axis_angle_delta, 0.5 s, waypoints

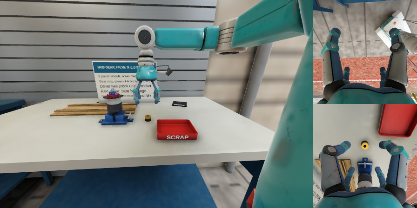R 461 -339 100, 0 0 -100, -5 100 0, 85, tips 0 -50 123, 49 0 123, 0 49 124, -49 0 123. L 471 249 131, 0 0 -100, 0 -100 0, 126, tips 0 73 123, 73 0 123, 0 -73 123, -73 0 123. Base. Head -46 18. Camera 142 -67 215, 66 -68 -32, -72 -70 0

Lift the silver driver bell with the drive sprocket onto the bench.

right position: 2.6 2.9 10.0; rotation: -0.22 0.97 0.13 0.2; gripper: 8.6; thumb: 0.0 0.0 0.0; index: 0.1 0.0 0.0; middle: 0.0 0.1 -0.1; ring: -0.1 0.0 0.0
left position: 0.0 0.0 0.0
base: 0.0 0.0 0.0
